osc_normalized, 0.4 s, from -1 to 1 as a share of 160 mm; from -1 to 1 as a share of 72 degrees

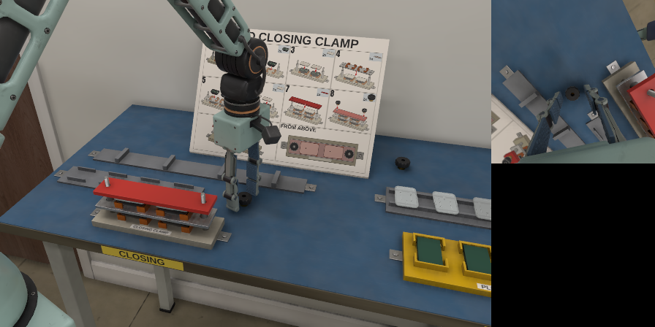R 516 -35 29, 0 0 -100, -100 1 0, 52. Base. Camera -45 -455 549, 68 50 -54, 59 -81 0

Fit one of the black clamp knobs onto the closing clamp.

[0.000, 0.000, 0.000, 0.006, -0.004, 0.000, 0.71, 0.000, 0.000, 0.000]
